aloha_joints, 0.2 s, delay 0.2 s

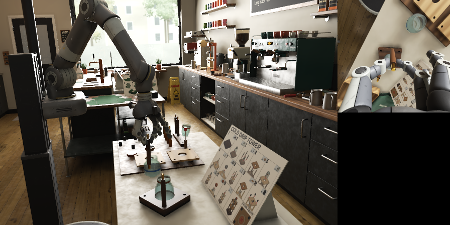R joints 42 34 -15 106 2 49 -104, 386 -423 1028, 3 2 -100, 90 44 4, 10, tips 0 -20 175, 30 94 176, 0 14 177, -30 96 176. Torso joints 885. Base. Camera 119 -1527 1427, 30 92 -25, 95 -32 -4
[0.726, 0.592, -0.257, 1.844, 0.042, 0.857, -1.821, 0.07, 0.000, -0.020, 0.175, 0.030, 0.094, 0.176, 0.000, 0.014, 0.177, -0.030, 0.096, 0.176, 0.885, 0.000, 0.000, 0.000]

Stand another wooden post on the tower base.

[0.872, 0.720, -0.241, 1.739, 0.074, 0.833, -1.949, 0.00, 0.000, 0.007, 0.162, 0.030, 0.094, 0.176, 0.000, -0.026, 0.152, -0.030, 0.096, 0.176, 0.885, 0.000, 0.000, 0.000]
